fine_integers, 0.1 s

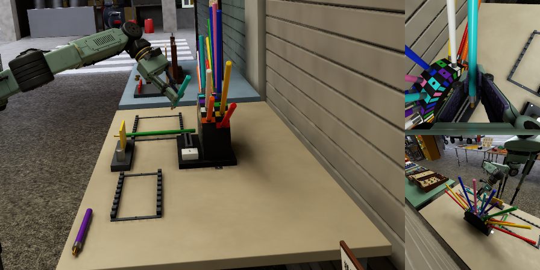R 844 -103 1029, 55 -42 -72, -79 -53 -30, 15. Base. Camera 807 -1559 1351, 7 95 -30, 99 -9 -4
84431,-10346,102931,24277,-14880,11445,1455,0,0,0

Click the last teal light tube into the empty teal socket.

87222,-8311,107931,23439,-11819,14820,0,-1,-1,0
